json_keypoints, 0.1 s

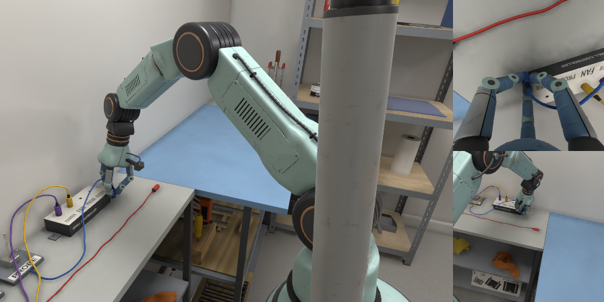R 586 -19 41, 9 16 -98, 47 86 19, 10, tips 0 -17 147, 10 4 147, -9 3 147. Base. Camera -88 482 556, 46 -78 -42, -84 -54 7
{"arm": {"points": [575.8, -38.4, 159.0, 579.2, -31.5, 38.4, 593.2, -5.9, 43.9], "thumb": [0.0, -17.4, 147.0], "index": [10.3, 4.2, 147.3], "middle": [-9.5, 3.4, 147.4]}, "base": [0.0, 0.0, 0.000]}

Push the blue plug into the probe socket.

{"arm": {"points": [575.1, -39.5, 158.9, 577.4, -34.7, 37.7, 594.3, -3.9, 44.6], "thumb": [0.0, 5.5, 134.1], "index": [-18.4, -10.6, 125.5], "middle": [19.2, -10.4, 125.5]}}
